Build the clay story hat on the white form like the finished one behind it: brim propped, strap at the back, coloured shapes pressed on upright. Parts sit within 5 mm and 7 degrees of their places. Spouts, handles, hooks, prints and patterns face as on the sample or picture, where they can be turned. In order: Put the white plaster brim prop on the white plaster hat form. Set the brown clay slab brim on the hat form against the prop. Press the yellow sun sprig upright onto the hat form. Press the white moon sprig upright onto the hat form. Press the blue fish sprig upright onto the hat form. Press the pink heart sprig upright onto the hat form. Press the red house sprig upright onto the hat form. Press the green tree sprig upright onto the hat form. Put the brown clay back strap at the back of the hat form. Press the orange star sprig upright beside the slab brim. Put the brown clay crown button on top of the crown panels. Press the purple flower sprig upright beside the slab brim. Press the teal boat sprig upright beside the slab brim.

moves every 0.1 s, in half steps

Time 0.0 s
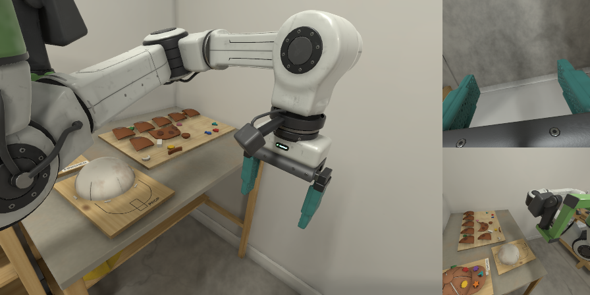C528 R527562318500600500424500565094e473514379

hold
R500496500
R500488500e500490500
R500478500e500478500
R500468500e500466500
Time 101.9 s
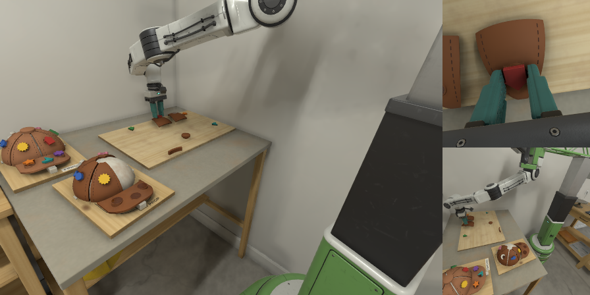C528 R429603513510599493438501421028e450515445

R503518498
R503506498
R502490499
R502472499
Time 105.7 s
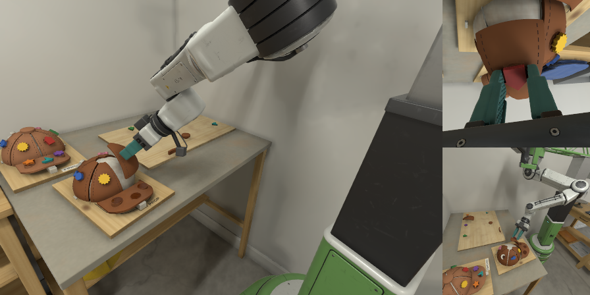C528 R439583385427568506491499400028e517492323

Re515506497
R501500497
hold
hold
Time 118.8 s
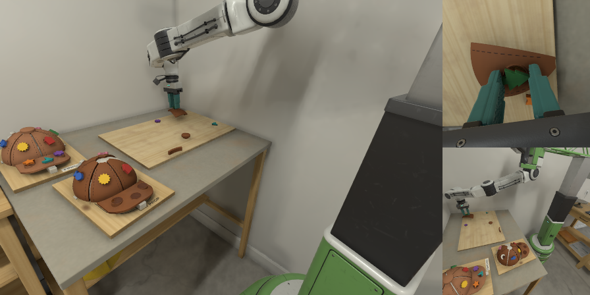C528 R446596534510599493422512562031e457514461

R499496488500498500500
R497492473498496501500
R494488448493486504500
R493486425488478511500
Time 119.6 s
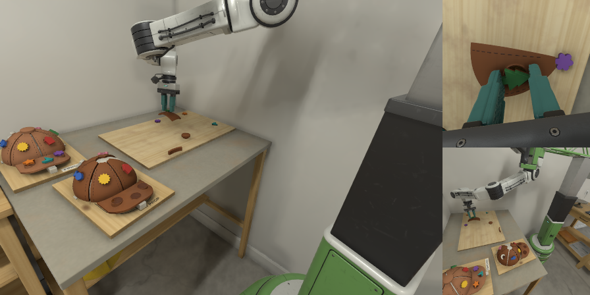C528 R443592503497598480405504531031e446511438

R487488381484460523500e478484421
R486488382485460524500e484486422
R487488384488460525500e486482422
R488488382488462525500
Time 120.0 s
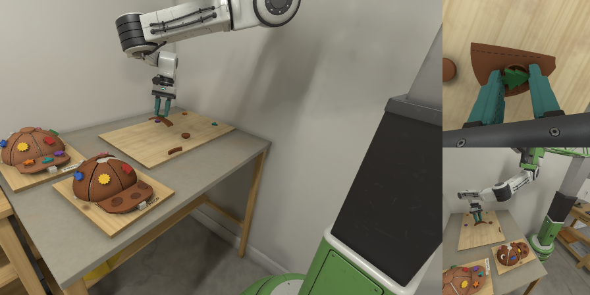C528 R440590479487594470401488503031e442508421

R488488382487462528500
R487490384490462528500
R487490384491462530500
R487490384492464532500
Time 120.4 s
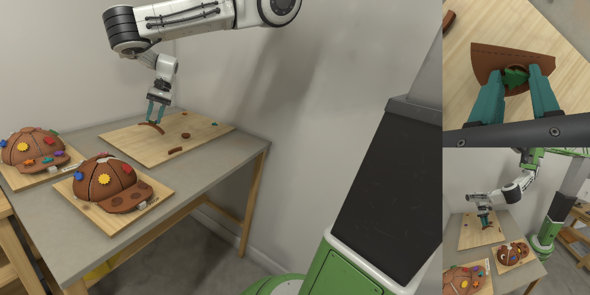C528 R437587454478588459408467478031e442505404

R488490385493464533500e509484427
R487490384493466533500e511482427
R487490384496466534500e516484424
R488490385496468534500
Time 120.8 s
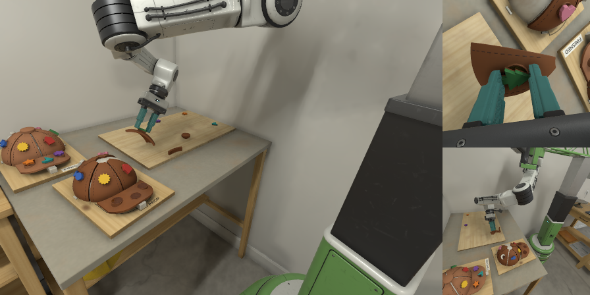C528 R434586430468580449427445459031e444502388

R488490385497468536500
R489492387498470537500
R490494396499474534500
R492494413500478529500
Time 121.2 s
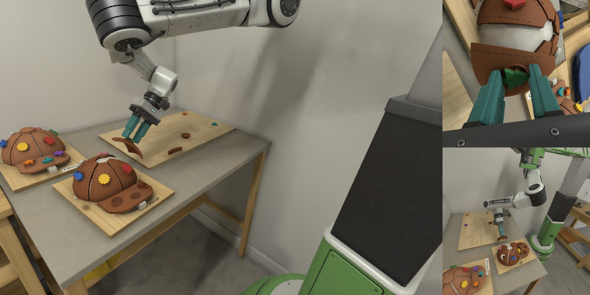C528 R432584407460571442453430447031e451500372

R493494440499484520500
R496496462499490513500
R498498482
hold
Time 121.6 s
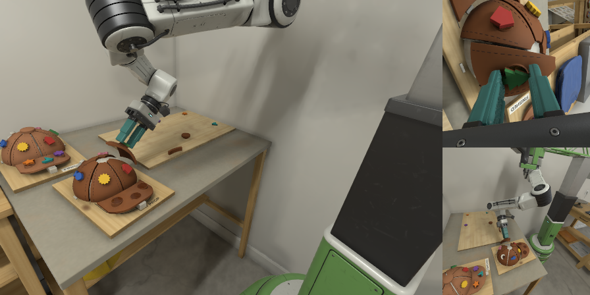C528 R431584400459567439462426444031e454500366

R500498500500500500500
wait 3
R501510502501500502500
R501520502e497508507
R500530500
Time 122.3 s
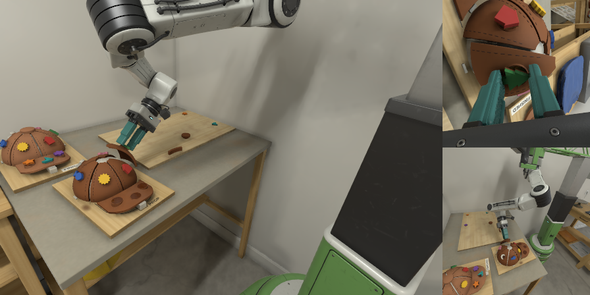C528 R431587400458567439463426444031e454501366

R500534500
R499534496
R494526492
R494518492
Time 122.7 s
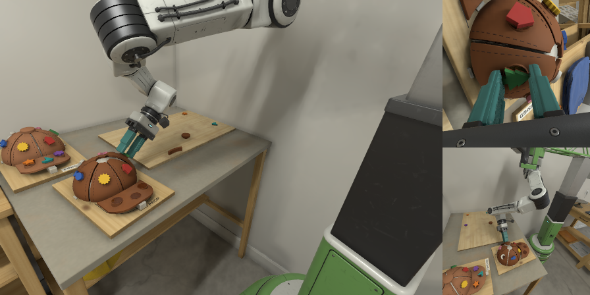C528 R430593399458567439463426444031e454504367

R497512495
R499508498
R501506502
R501504502
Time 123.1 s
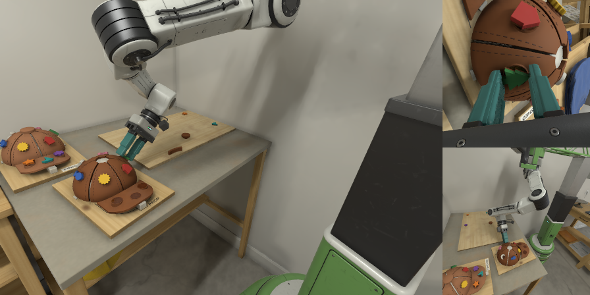C528 R430595399458568439463426444031e455506368

hold
hold
R500502500501498502512
hold
hold
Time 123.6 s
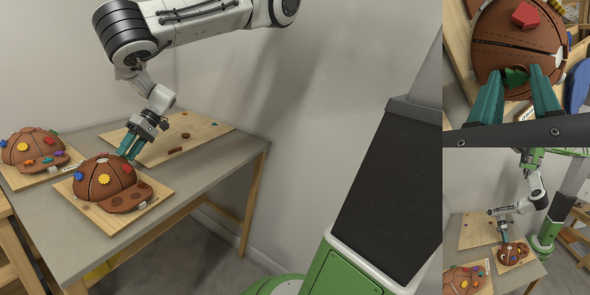C528 R430595399458567439463426444037e455506368

hold
hold
hold
R502494503
R508488509
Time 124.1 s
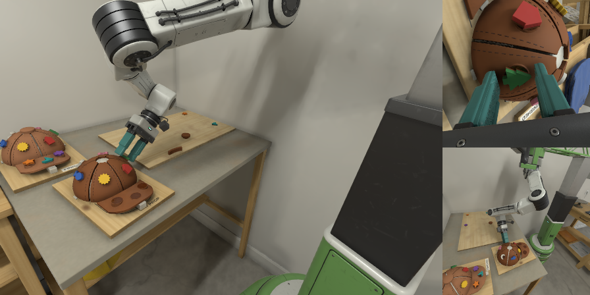C528 R431595399458567439464426443043e455506368

R514484517502502499537
R519486528504502495500
R526490538509502492500
R533496545517502486500
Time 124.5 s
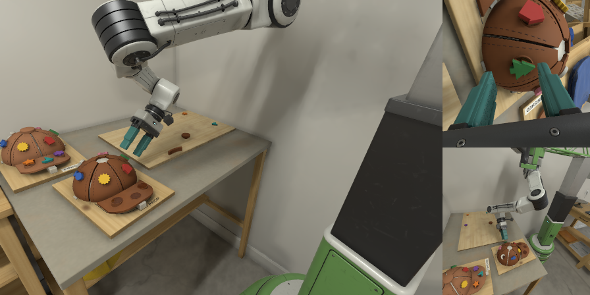C528 R434592405460571442461429441055e454506369

R538500549523504480500
R541504554526504478500e508502487
R545508559529506475500
R546510561529506475500
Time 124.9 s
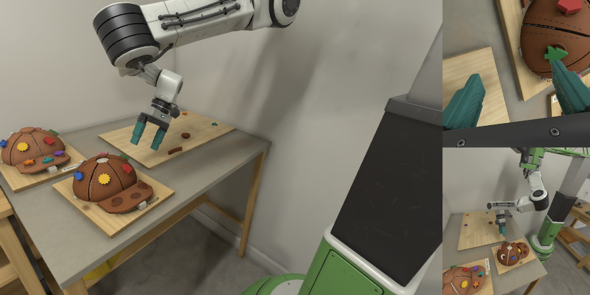C528 R443593416470585457449448432080e456507366

R544510562529506475500
R544510562529506475500
R546510561530506477500
R547510560530506477500
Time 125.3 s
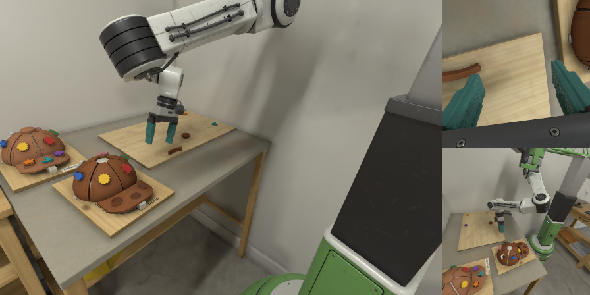C528 R452595429485596478439473426080e460512364

R543508558529506478500
R537504552527506482500
R530502540522504485500
R520502525515504490500
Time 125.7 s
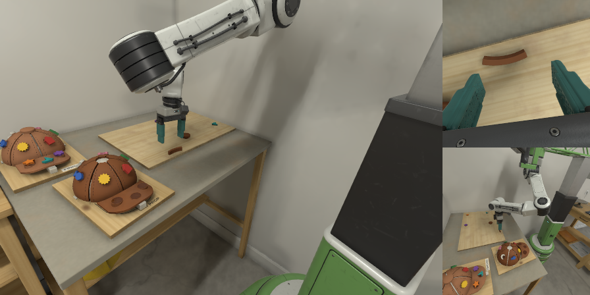C528 R460596440497600497434496425080e464518362

R509502513508502494500
hold
hold
hold
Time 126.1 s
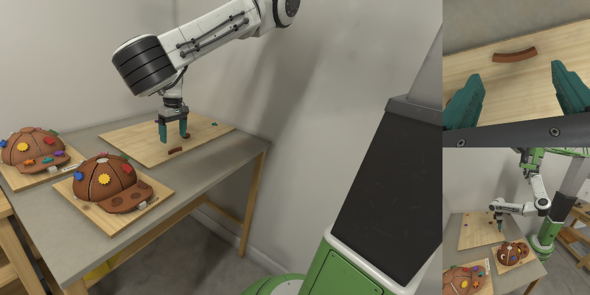C528 R461597442500600500433500426080e465519361

R503512501e498500504
R504526499500502500500
R503542501
R502548499500502500500
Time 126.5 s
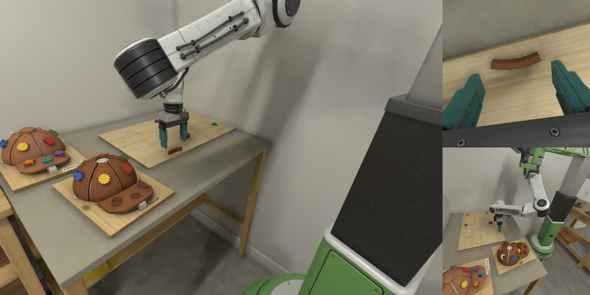C528 R462603442500600500432500426080e465520362

R502544499
R500532500
R500518500
hold
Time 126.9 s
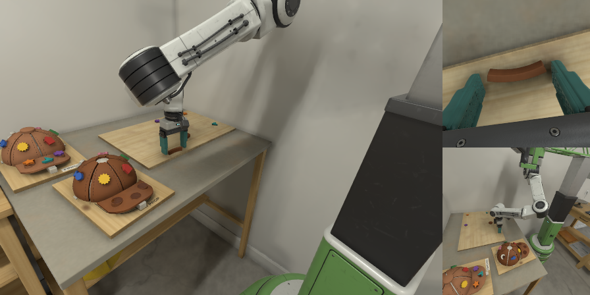C528 R462609442500600500432500427080e467524363

hold
R500498500498500501460
R500498500498500501460
R500500500500500500460
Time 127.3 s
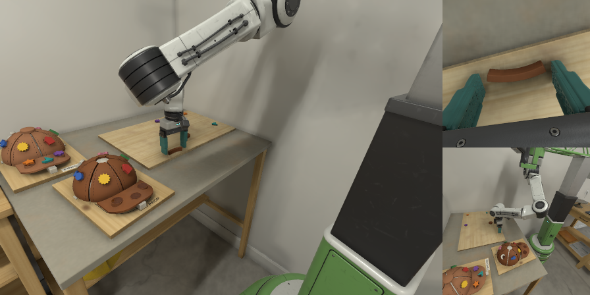C528 R462609442500600500432499427080e466524363

R500500500
R500500500500500500460
R500498500500500500460
R500498500500500500490
R500500500500500500490
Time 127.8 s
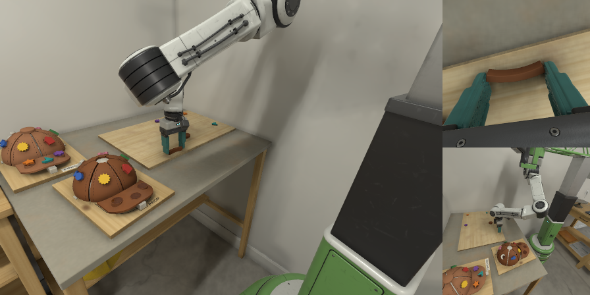C528 R462609442500600500432500427065e466524363

R500500500500500500490
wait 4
R494494494
R485486488
R468470478500498500500
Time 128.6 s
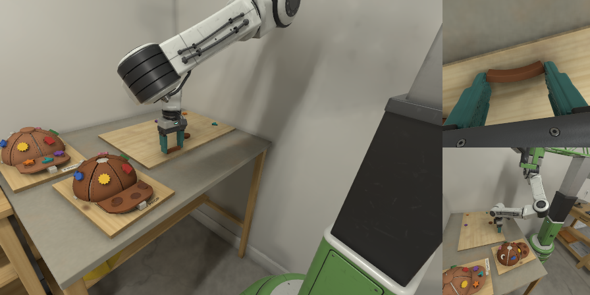C528 R460608440500600500432500427065e466522362

R453456469
R440446458500496500500
R433440454500494500500
R428438450500494500500
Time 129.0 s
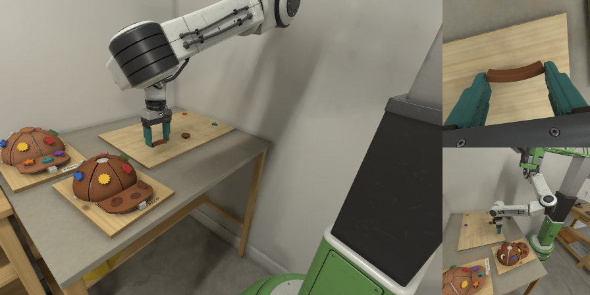C528 R447596431500600500435500424065e467513356

R425438449500494500500
R421444447500494500500e502448474
R420448445500494500500
R418456442
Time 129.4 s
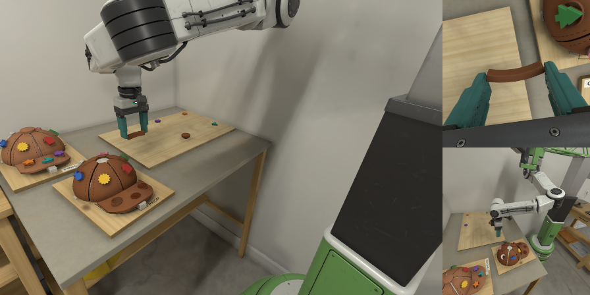C528 R430584420500600500438500422065e467503350

R415466442500496500500
R412482441500494500500
R412500441498494501500e492492506
R419528444498494501500e487510516
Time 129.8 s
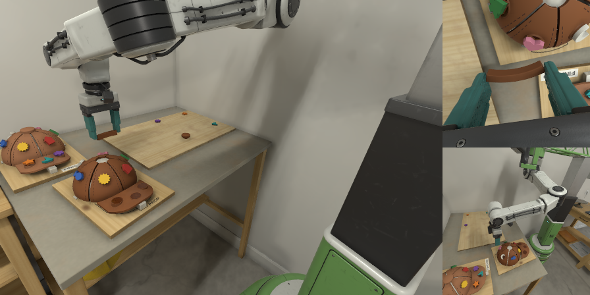C528 R412582407500600500441500420065e467500350

R428550450498494501500e489524519
R445564462
R462564475501496502500
R478552486
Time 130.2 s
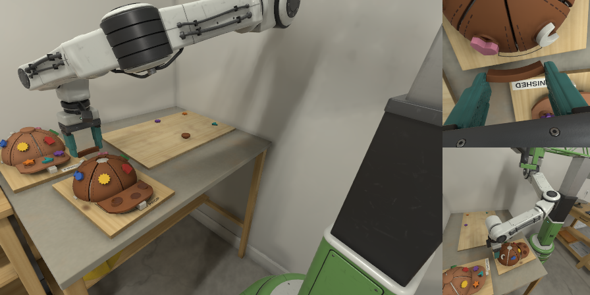C528 R401594400500600500444500417065e465507355

R490534492
R497516495498500501500
hold
hold
R501498502
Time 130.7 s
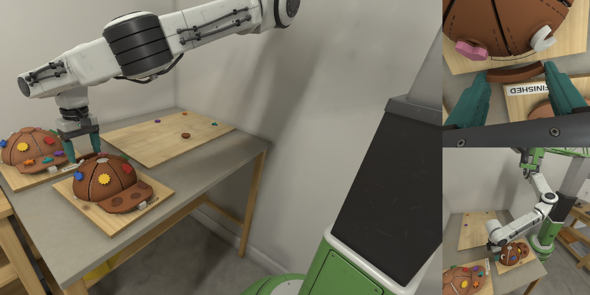C528 R400597399500600500444500417065e464509356

hold
hold
hold
R499500503
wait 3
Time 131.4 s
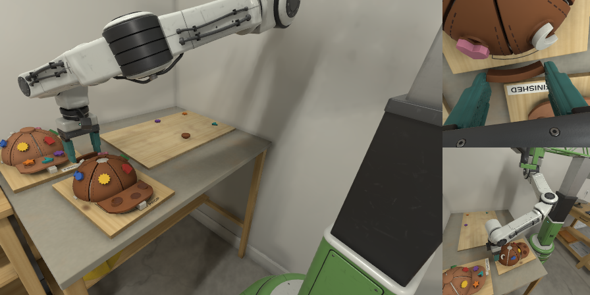C528 R400597400500600500444500417065e464510356

R502508499
R502518499500498500500
R499530498
R499536498
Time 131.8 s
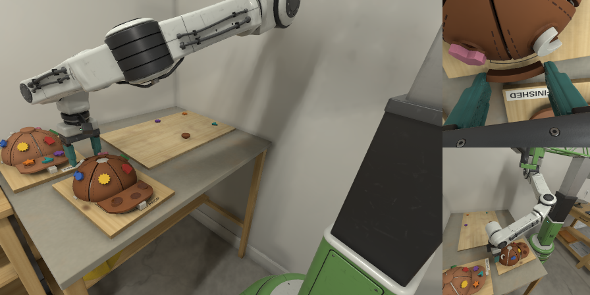C528 R400602399500600500444500417065e464512357

R503536498e499516510
R507530496e501508504
R505522497e502508503
R502516499
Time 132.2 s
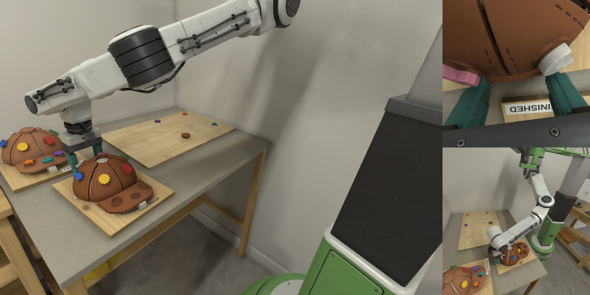C528 R401608399500600500444500417065e465515359

hold
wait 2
R502500499500500500511
hold
hold
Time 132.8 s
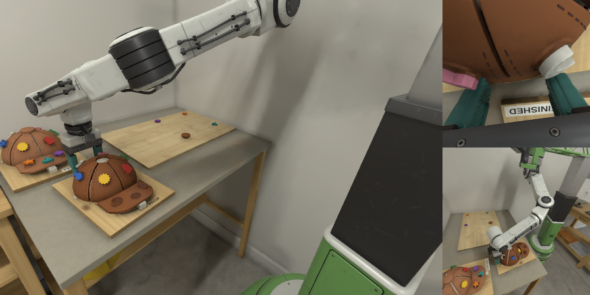C528 R401609399500600500444500417065e465515359

hold
hold
hold
R500498500
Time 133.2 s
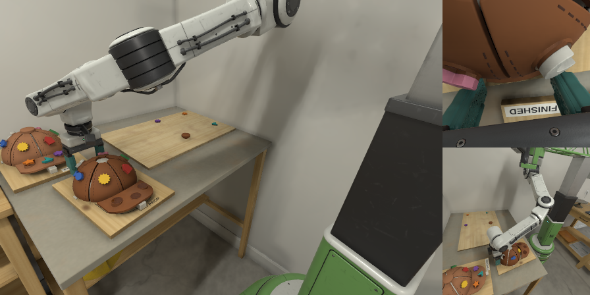C528 R401609399500600500444500417076e465515359

R500488500
R499478503500500500465
R504474514
R512476528
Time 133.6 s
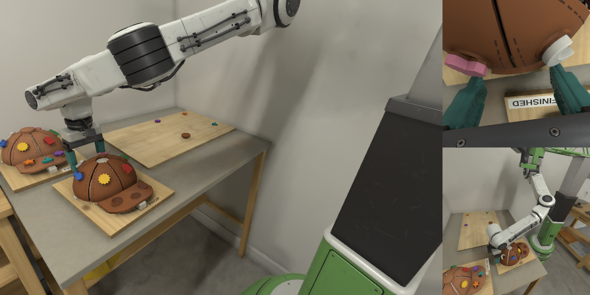C528 R402605401500600500444500417076e465514358

R520478552500504500500
R527478573500508500500
R533480591500510500500e477490523
R537482598500512500500e471490532
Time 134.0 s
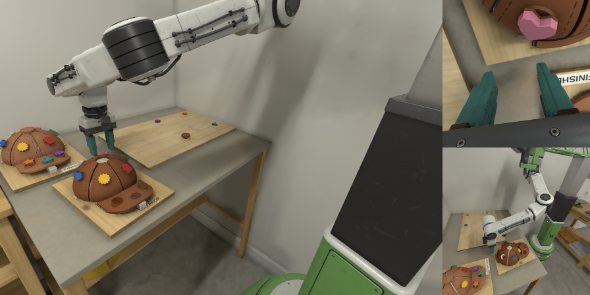C528 R406601414500600500441499420048e462512361

R538486602500512500500e470494537
R538488602502512499500e470500544
R538492602502512499500
R538492602500512500500
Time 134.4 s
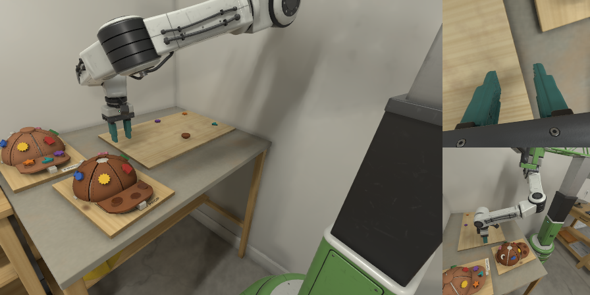C528 R414598435500600500434500425041e456511370

R539494601500510500500
R540494603500510500500e470504566
R539496601500512500500e470504573
R538496602500512500500e474506576
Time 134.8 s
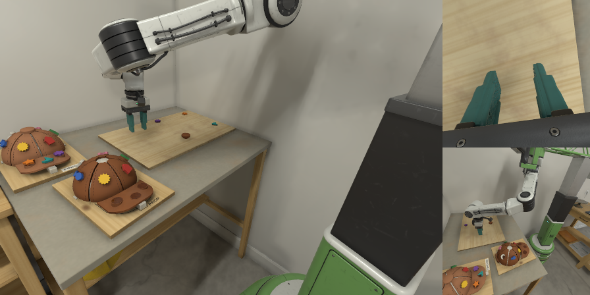C528 R423597460500600499427499432041e449512384

R538498602502512499500e477508581
R538498602502512499500
R538498602500512500500
R538498602500512500500
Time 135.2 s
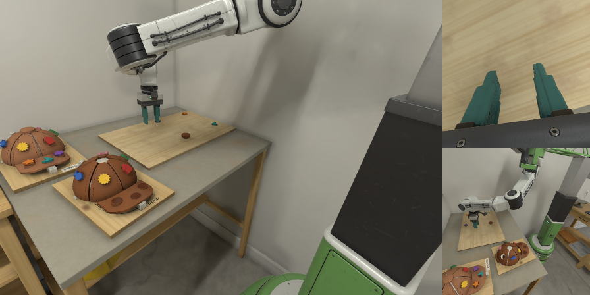C528 R431597481500600500421500438041e445514401

R538498602500512500500
R539500601500510500500e499502595
R539500601501510502500e503498597
R538500602501512502500e509500595
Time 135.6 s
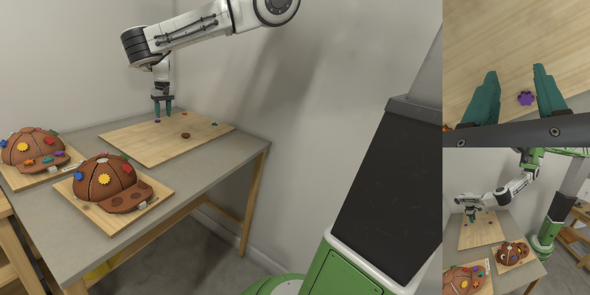C528 R439597503500600499417500445041e445515422

R538500602500512500500e515502598
R538498602502512499500e521500599
R538498602503512501500
R538500602501512502500
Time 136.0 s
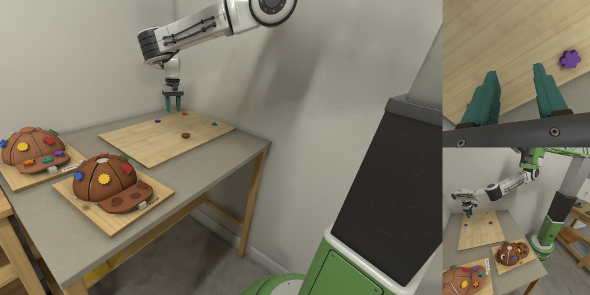C528 R446597522500600500413500451041e449515443

R539502601500510500500
R538500600500510500500
R533500589501508502500
R527500576501506502500
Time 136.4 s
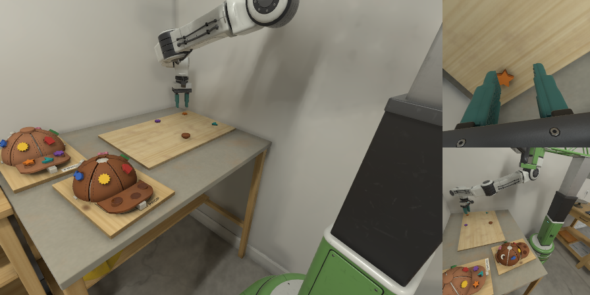C528 R454597543500600499409500458041e460515464

R519500553
R512500533
R506498516
hold
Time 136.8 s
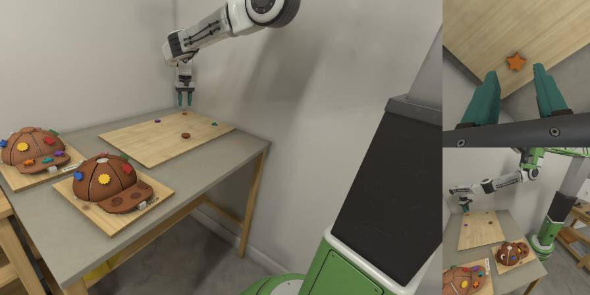C528 R457597551500600500409500459041e466515472

hold
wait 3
R499500498
hold
hold
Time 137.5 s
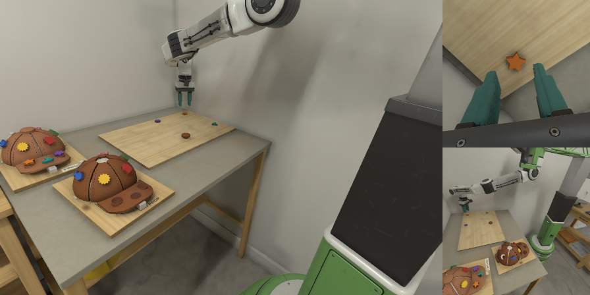C528 R457597551500600500409500459041e466515472

hold
R500512500
R500528500
R501544502502502499500
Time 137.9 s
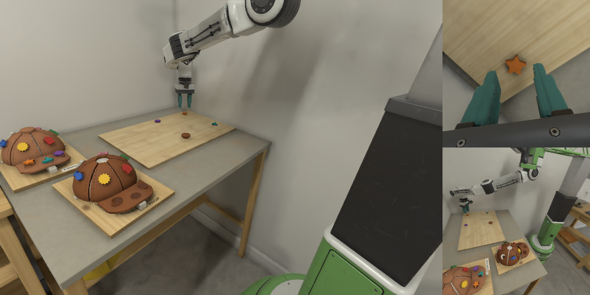C528 R457601551500600500409500459041e467516473

R498550501
R500544500
R500532500
R500516500
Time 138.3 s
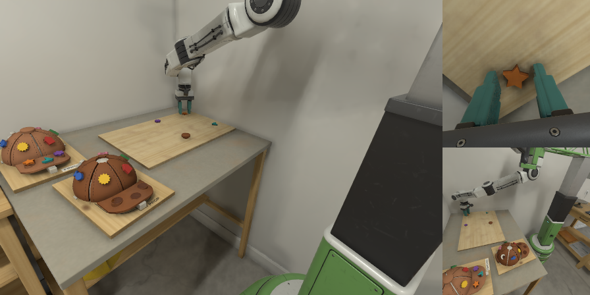C528 R457610551500600500409501460041e472520475

R500506500
hold
R500498500500500500460
hold
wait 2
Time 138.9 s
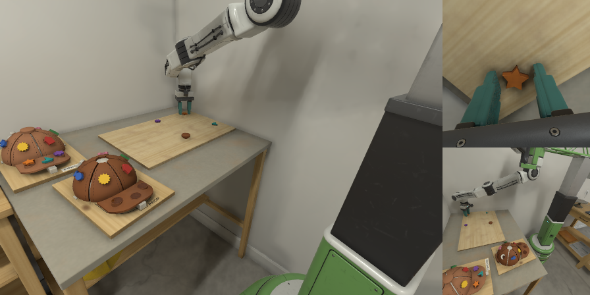C528 R456610551500600500409501460040e473521476

hold
hold
hold
hold
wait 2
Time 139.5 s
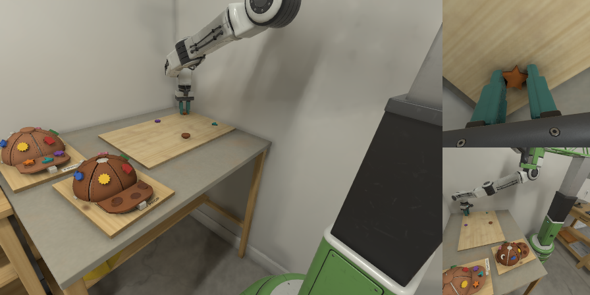C528 R456610551500600500409500460027e473521476

R499498488
R498494475e467494472
R495488453e446494445
R493480432500498500500
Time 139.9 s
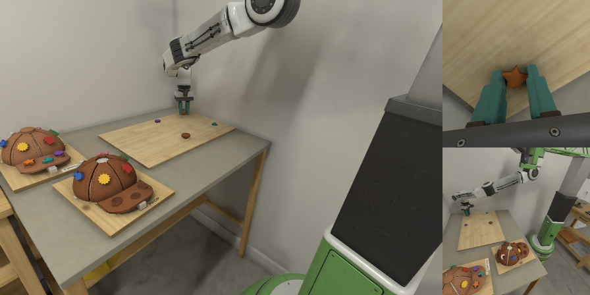C528 R456609546500600501409500460027e466520469

R491474412
R491472400499496498500
R491470393499496498500e442490392
R491470393499496498500e451486391
